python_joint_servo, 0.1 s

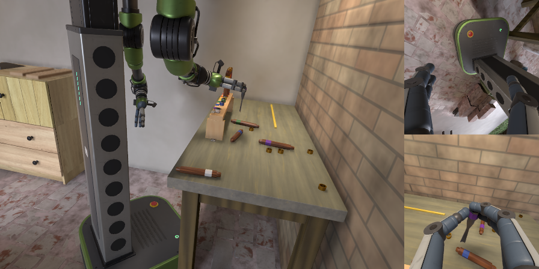R joints -51 -25 99 96 48 5, 416 -158 975, 76 -63 -16, -60 -77 21, 6, tips 0 -11 144, 12 4 143, -12 18 147. L joints 61 -3 49 11 -106 17, 139 286 689, -19 -33 -92, -16 -92 36, 126, tips 0 75 145, 12 -74 147, -12 -74 147. Torso joints 771. Base. Camera -302 -886 1181, 54 74 -39, 82 -56 8
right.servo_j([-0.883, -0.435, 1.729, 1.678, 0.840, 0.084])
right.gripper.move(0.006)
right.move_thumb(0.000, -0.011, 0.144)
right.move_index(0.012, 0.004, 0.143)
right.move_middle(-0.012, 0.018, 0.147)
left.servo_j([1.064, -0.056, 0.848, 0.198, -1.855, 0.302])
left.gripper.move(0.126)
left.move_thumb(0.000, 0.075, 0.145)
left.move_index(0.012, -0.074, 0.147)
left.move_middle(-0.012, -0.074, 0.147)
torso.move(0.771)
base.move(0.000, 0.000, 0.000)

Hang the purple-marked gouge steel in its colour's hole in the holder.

right.servo_j([-1.164, -0.316, 1.669, 1.790, 1.217, -0.070])
right.gripper.move(0.000)
right.move_thumb(0.000, 0.002, 0.138)
right.move_index(0.012, 0.003, 0.142)
right.move_middle(-0.012, -0.005, 0.138)
